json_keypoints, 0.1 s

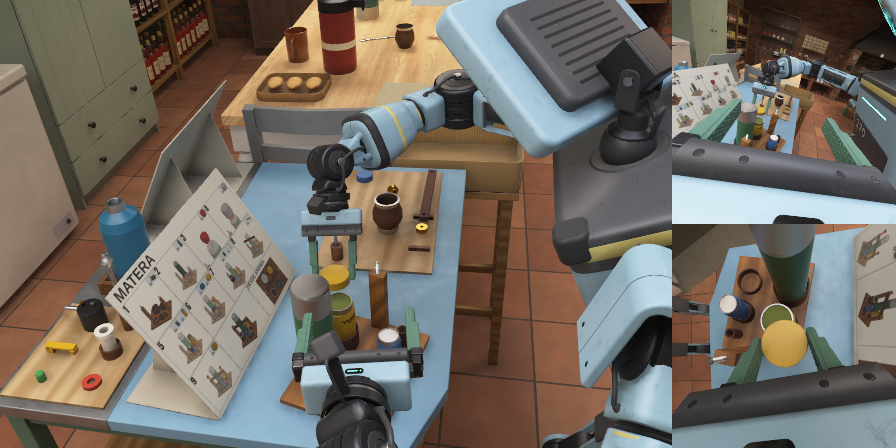R 550 -74 153, -10 50 -86, 98 19 0, 58. L 406 281 384, 21 -98 -7, -98 -21 5, 110. Base. Camera 254 812 909, 25 -78 -57, -96 -25 -8
{"right": {"points": [561.7, -134.3, 256.4, 511.6, -81.6, 153.2, 588.5, -66.6, 153.2]}, "left": {"points": [381.6, 397.6, 392.3, 343.0, 266.8, 387.0, 469.9, 294.2, 380.9]}, "base": [0.0, 0.0, 0.000]}

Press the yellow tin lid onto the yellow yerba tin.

{"right": {"points": [559.7, -130.3, 257.4, 514.9, -76.6, 154.2, 581.2, -63.7, 154.2]}, "left": {"points": [381.6, 397.7, 392.3, 343.0, 266.9, 387.0, 469.9, 294.3, 380.9]}}
